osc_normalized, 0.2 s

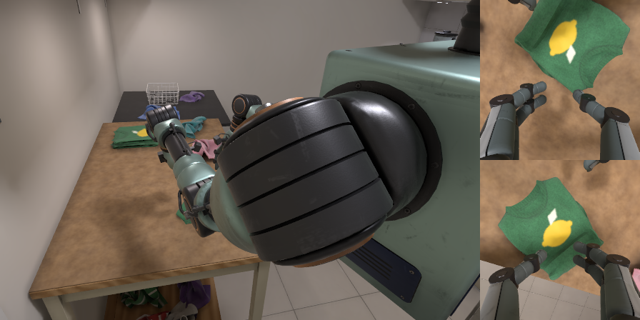R 628 -82 122, 11 24 -96, 99 2 12, 40, tips 0 -29 145, 12 28 146, -12 28 147. L 648 68 122, 13 -24 -96, -94 29 -20, 40, tips 0 29 146, 12 -28 146, -12 -28 146. Base. Camera -35 382 632, 68 -54 -50, -60 -80 5

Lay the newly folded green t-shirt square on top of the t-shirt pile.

[-0.001, 0.002, 0.001, 0.000, 0.000, 0.000, 0.37, 0.000, 0.000, 0.000, 0.000, 0.000, 0.000, 0.000, 0.000, 0.000, -0.001, 0.002, 0.001, 0.000, 0.000, 0.000, 0.36, 0.000, 0.000, 0.000, 0.000, 0.000, 0.000, 0.000, 0.000, 0.000, 0.048, -0.378, 0.160]
